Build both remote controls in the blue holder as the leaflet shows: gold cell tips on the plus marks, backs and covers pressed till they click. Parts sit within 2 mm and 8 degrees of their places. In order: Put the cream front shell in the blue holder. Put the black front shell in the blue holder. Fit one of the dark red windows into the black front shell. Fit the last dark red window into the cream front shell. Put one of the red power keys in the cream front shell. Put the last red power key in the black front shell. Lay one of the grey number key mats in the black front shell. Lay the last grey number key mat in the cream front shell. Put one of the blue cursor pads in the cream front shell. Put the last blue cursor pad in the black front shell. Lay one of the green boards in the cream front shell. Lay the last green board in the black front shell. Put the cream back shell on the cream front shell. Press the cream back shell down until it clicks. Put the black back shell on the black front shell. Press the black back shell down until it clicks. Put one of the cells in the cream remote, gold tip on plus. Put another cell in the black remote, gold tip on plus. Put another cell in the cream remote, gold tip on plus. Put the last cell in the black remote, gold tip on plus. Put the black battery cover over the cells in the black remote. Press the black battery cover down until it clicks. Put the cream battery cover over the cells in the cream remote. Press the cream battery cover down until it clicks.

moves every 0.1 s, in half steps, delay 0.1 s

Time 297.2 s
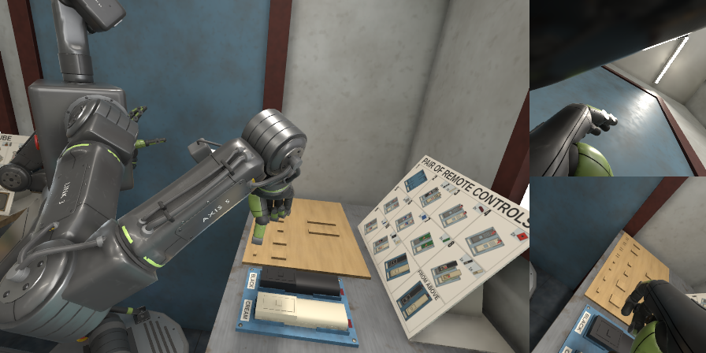C520 R501567361499600500509500600029t516516607i516577607m506543574r490540566l479539559e447559312 L408544483582451529549587508096t515512623i521394624m504394625r487393622l472396602e308587459

done
